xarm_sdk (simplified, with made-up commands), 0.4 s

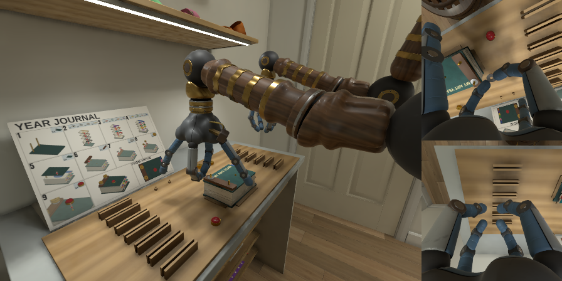R 588 -327 958, -1 0 -100, 70 71 -1, 37, tips 0 -29 179, 29 0 178, 0 28 179, -29 0 178. L 569 136 912, 0 1 -100, -36 93 1, 15, tips 0 17 162, 129 0 171, 0 -17 162, -121 0 174. Base. Camera 249 504 1168, 59 -75 -30, -79 -61 -1
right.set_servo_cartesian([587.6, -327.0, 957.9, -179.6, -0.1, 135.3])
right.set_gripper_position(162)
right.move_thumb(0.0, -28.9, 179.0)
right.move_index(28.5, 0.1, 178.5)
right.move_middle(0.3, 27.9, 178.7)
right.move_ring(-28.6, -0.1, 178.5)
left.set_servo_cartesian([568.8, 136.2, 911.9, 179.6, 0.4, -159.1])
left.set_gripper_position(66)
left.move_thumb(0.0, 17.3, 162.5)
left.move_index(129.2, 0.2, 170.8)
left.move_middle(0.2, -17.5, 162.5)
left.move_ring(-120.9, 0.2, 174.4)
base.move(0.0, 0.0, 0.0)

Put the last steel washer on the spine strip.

right.set_gripper_position(164)
right.move_thumb(0.0, -28.9, 178.4)
right.move_index(28.3, 0.1, 178.5)
right.move_middle(0.3, 28.3, 178.8)
right.move_ring(-29.0, -0.1, 178.6)
left.set_servo_cartesian([529.7, 73.4, 900.0, 180.1, -0.2, -177.4])
left.set_gripper_position(1)
left.move_thumb(0.0, 14.7, 161.0)
left.move_index(129.6, 0.2, 170.5)
left.move_middle(-0.2, -12.5, 159.3)
left.move_ring(-121.0, 0.2, 174.3)
base.move(0.1, 0.1, 0.0)
